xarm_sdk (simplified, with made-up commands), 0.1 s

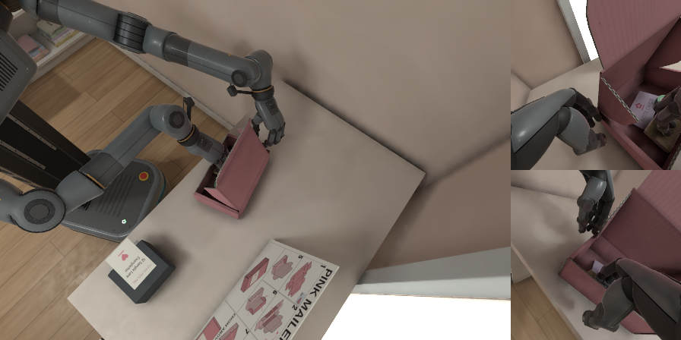R 591 88 41, -7 1 -100, 99 -14 -7, 45, tips 17 16 123, 26 78 125, 6 77 125, -15 78 121. L 721 173 82, -20 -22 -96, -86 50 6, 21, tips 17 -28 124, 25 -66 125, 6 -65 125, -14 -66 121. Base. Camera 805 -254 878, -9 37 -92, 97 25 1
right.set_servo_cartesian([591.0, 88.2, 40.6, -175.8, -0.3, 82.0])
right.set_gripper_position(401)
right.move_thumb(16.6, 15.7, 123.3)
right.move_index(26.3, 77.5, 124.7)
right.move_middle(5.6, 77.3, 124.7)
right.move_ring(-15.3, 77.8, 121.3)
left.set_servo_cartesian([721.4, 173.1, 81.5, 176.2, -16.8, -119.2])
left.set_gripper_position(187)
left.move_thumb(16.9, -28.1, 123.5)
left.move_index(25.3, -66.4, 124.5)
left.move_middle(5.6, -65.1, 124.8)
left.move_ring(-14.3, -65.7, 120.8)
base.move(0.0, 0.0, 0.0)

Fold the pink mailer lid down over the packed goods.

right.set_servo_cartesian([592.8, 87.8, 38.6, -175.5, -0.2, 82.0])
right.set_gripper_position(403)
right.move_thumb(16.6, 15.0, 123.1)
right.move_index(26.3, 77.9, 124.3)
right.move_middle(5.6, 77.7, 124.8)
right.move_ring(-15.4, 78.0, 121.3)
left.set_servo_cartesian([719.6, 171.8, 70.9, 175.0, -16.7, -119.0])
left.set_gripper_position(224)
left.move_thumb(16.8, -27.4, 123.5)
left.move_index(26.2, -74.4, 126.8)
left.move_middle(5.6, -65.6, 124.8)
left.move_ring(-14.3, -66.0, 120.6)
